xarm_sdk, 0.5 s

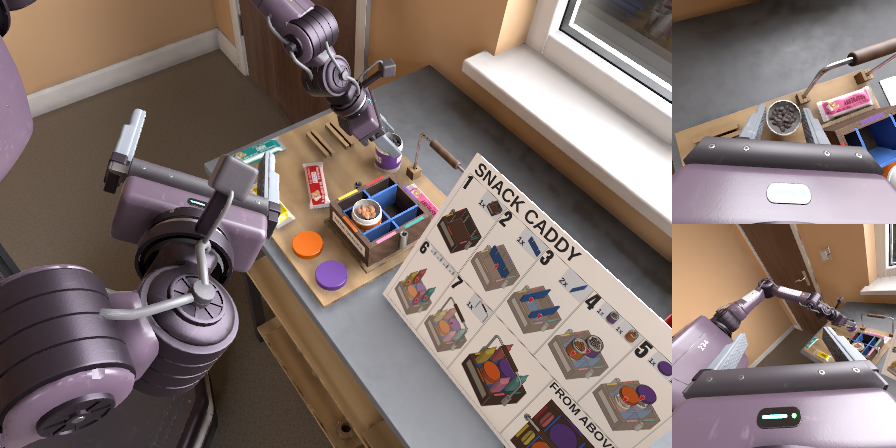R 478 -49 507, -31 94 -17, 88 21 -43, 110. L 587 444 80, 54 23 -81, 39 -92 0, 50. Base. Camera 689 -401 894, -15 60 -79, 97 24 0
right.set_servo_cartesian([477.6, -49.5, 506.6, -111.4, -62.5, 37.3])
right.set_gripper_position(850)
left.set_servo_cartesian([586.5, 443.9, 80.1, 179.8, -36.2, 23.3])
left.set_gripper_position(390)
base.move(0.0, 0.0, 0.0)

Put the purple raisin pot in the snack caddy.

right.set_servo_cartesian([477.7, -49.4, 506.6, -111.4, -62.6, 37.3])
left.set_servo_cartesian([588.2, 437.1, 106.8, 179.7, -36.1, 22.8])
left.set_gripper_position(316)
